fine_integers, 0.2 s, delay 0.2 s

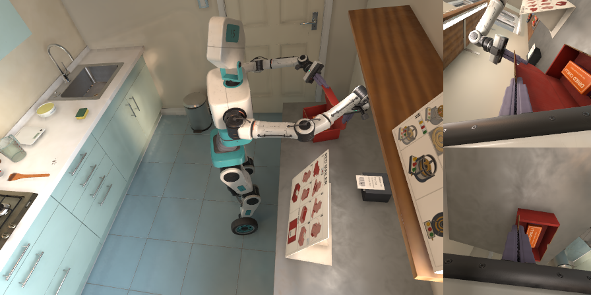R 617 -145 175, 0 34 -94, -100 -1 0, 2. L 582 79 236, 23 -96 -13, -51 -1 -86, 2. Base. Camera 66 -1202 1279, -8 67 -73, 98 -7 -17
61732,-14486,17534,-20429,20191,3544,185,58221,7896,23554,8256,-20726,19399,187,0,0,0

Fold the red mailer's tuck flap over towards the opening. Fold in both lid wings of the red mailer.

61715,-14434,17504,-20434,20205,3633,0,57982,7939,20490,-641,-24554,25716,26,-16,4,3
